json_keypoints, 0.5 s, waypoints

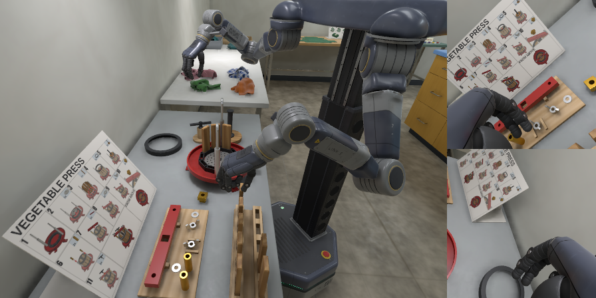R 397 -379 361, 0 0 -100, 97 26 0, 27, tips 15 26 125, 24 68 126, 6 68 125, -10 41 66, -21 39 60. L 505 190 232, 1 0 -100, -82 58 -1, 23, tips 15 -28 125, 24 -65 126, 6 -66 125, -10 -40 66, -21 -39 60. Base. Camera 755 598 666, -38 -74 -55, -89 45 1
{"right": {"points": [396.2, -379.3, 481.2, 373.7, -385.2, 361.1, 419.4, -373.2, 361.2], "thumb": [15.0, 25.6, 124.6], "index": [23.9, 68.1, 125.7], "middle": [6.2, 67.7, 125.3], "ring": [-9.8, 40.5, 65.6], "little": [-21.4, 38.9, 59.8]}, "left": {"points": [504.0, 190.5, 351.6, 487.1, 202.5, 231.4, 522.2, 177.8, 231.7], "thumb": [15.3, -27.8, 124.8], "index": [24.1, -65.4, 125.8], "middle": [5.8, -66.1, 125.0], "ring": [-10.1, -40.0, 66.0], "little": [-21.1, -39.3, 59.6]}, "base": [0.0, 0.0, 0.000]}

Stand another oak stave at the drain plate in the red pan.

{"right": {"points": [396.4, -379.0, 481.2, 373.7, -385.0, 361.1, 419.6, -372.9, 361.2], "thumb": [15.1, 25.8, 124.7], "middle": [6.2, 68.2, 125.2], "ring": [-9.8, 40.5, 65.7], "little": [-20.8, 39.3, 59.1]}, "left": {"points": [489.4, 314.6, 290.6, 470.6, 325.4, 170.7, 507.7, 302.9, 170.6], "thumb": [15.3, -27.9, 124.8], "index": [24.2, -65.4, 125.8], "middle": [5.8, -66.2, 124.9], "ring": [-10.1, -39.9, 66.0], "little": [-20.8, -39.4, 59.6]}, "base": [-0.1, 0.1, 0.000]}
